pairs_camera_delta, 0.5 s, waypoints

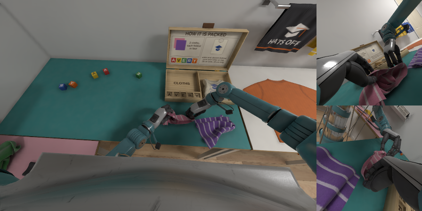R 203 59 684, -1 51 86, -99 14 -9, 8, tips 15 36 123, 21 58 124, 4 60 125. L 62 45 637, 58 -4 82, -30 92 25, 13, tips 15 -32 124, 21 -59 126, 4 -61 125. Base. Head 3 60. Camera 1418, 0 -50 -87

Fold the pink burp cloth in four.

R: position x=+1 y=+0 z=+0 rotation rx=+0.6 ry=+0.0 rz=+0.0 grip=-8 thumb thumb_x=+1 thumb_y=+12 thumb_z=-4 index index_x=+0 index_y=-8 index_z=-2 middle middle_x=+0 middle_y=-4 middle_z=-2 | L: position x=+0 y=+3 z=+0 rotation rx=+0.1 ry=+0.0 rz=+0.0 grip=-13 thumb thumb_x=+0 thumb_y=-7 thumb_z=+0 index index_x=+0 index_y=+12 index_z=-1 middle middle_x=+0 middle_y=+9 middle_z=+0 | base forward=+0 left=+0 turn_left=+0.0
